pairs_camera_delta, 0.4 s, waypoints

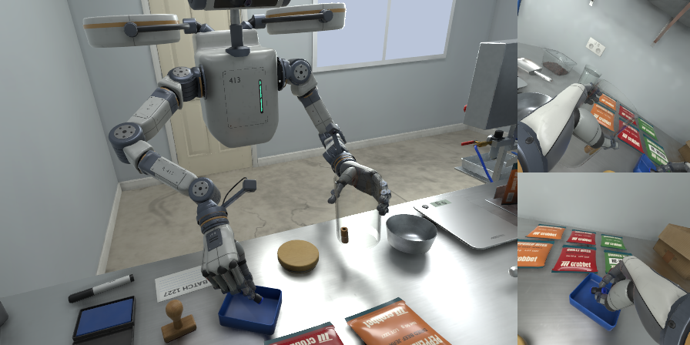R -18 231 619, 49 86 17, -8 24 -97, 3, tips 16 33 124, 16 57 125, 6 44 68, -10 41 60, -22 40 55. L 213 61 703, -45 63 -63, -82 -2 57, 94, tips 13 4 124, 21 -108 119, 3 -102 127, -13 -103 123, -28 -105 101. Camera 526, -6 -90 -42

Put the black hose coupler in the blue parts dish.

R: position x=+1 y=+18 z=+8 rotation rx=-0.1 ry=+0.0 rz=+0.0 grip=-2 thumb thumb_x=+1 thumb_y=+5 thumb_z=-1 index index_x=+0 index_y=-5 index_z=-1 middle middle_x=+0 middle_y=+0 middle_z=-1 ring ring_x=+0 ring_y=+0 ring_z=+0 little little_x=+0 little_y=+0 little_z=+0 | L: position x=+2 y=-1 z=+2 rotation rx=-1.8 ry=-2.5 rz=+3.3 grip=-15 thumb thumb_x=+1 thumb_y=-31 thumb_z=+1 index index_x=+1 index_y=+6 index_z=+2 middle middle_x=+2 middle_y=+21 middle_z=+0 ring ring_x=+0 ring_y=+5 ring_z=+1
